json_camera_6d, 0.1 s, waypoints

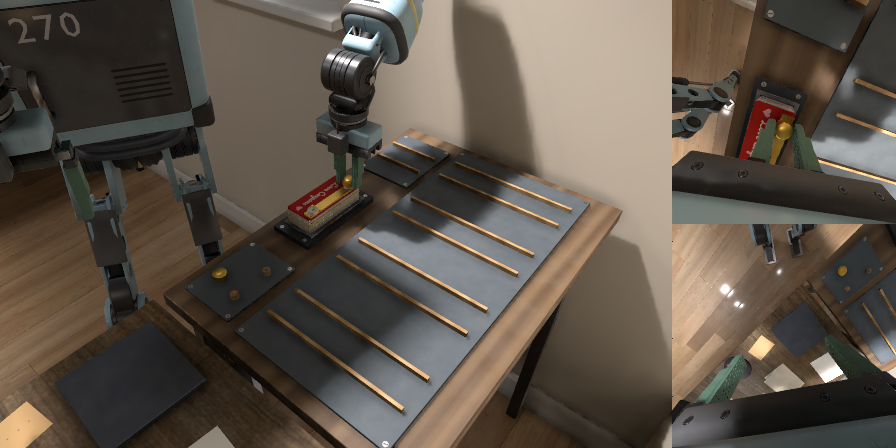R -352 -7 596, 2 77 64, 95 -22 24, 110. L 24 -86 977, 2 76 65, 82 36 -44, 24. Base. Camera 627, -2 -77 -64
{"right": {"position": [-0.352, -0.007, 0.596], "rotation": [-0.322, -0.605, 0.728, 0.946, -0.219, 0.237], "gripper": 0.110}, "left": {"position": [0.024, -0.086, 0.977], "rotation": [0.568, -0.538, 0.622, 0.823, 0.356, -0.443], "gripper": 0.024}, "base": [0.000, 0.000, 0.000]}

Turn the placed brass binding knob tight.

{"right": {"position": [-0.352, -0.007, 0.596], "rotation": [-0.322, -0.605, 0.728, 0.946, -0.219, 0.237], "gripper": 0.110}, "left": {"position": [0.024, -0.087, 0.978], "rotation": [0.694, -0.473, 0.543, 0.720, 0.438, -0.538], "gripper": 0.016}, "base": [0.000, 0.000, 0.000]}
